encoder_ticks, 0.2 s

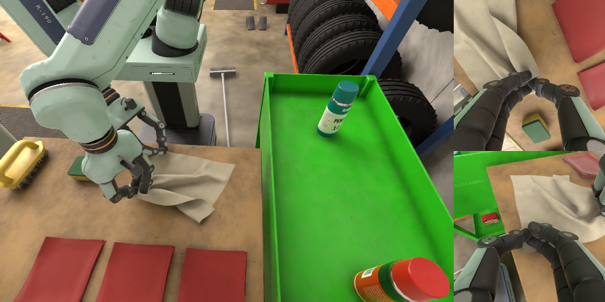R joints -37 55 -9 124 141 34 -102, 488 191 829, 30 64 -70, 91 -42 0, 0, tips 0 -8 174, 15 6 177, -15 4 176. L joints 12 48 26 91 152 -69 31, 642 184 871, 0 0 -100, 90 -44 0, 0, tips 0 9 176, 15 -4 178, -15 -5 179. Torso joints 491. Camera 871 433 1345, -60 -6 -80, -8 100 -2
1623,2673,1951,3460,3651,2440,882,0,0,-8,174,15,6,177,-15,4,176,2182,2590,2346,3079,3773,1264,2397,0,0,9,176,15,-4,178,-15,-5,179,491

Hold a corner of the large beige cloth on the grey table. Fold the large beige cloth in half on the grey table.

1623,2683,1950,3457,3650,2444,880,0,0,16,161,15,-14,167,-15,-13,168,2194,2623,2369,3042,3757,1246,2306,0,0,-18,161,15,18,166,-15,19,166,490
